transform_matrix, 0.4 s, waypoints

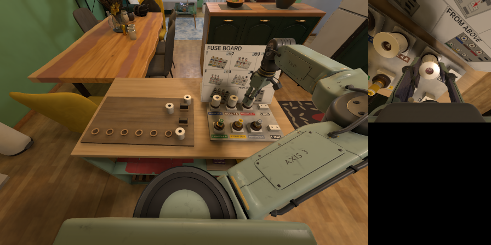R 722 -342 87, 0 0 -100, 56 -83 0, 41. Base. Head 1 53. Camera 230 1 538, 60 1 -80, 1 -100 0
matrix: 0.831 0.556 -0.002 0.722 0.556 -0.831 -0.004 -0.342 -0.004 0.002 -1.000 0.087; gripper: 0.041
base: 0.000 0.000 0.000
head: 0.014 0.932

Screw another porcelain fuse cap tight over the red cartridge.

matrix: 0.907 0.422 0.005 0.723 0.422 -0.907 -0.005 -0.340 0.002 0.007 -1.000 0.088; gripper: 0.036
head: 0.023 0.923
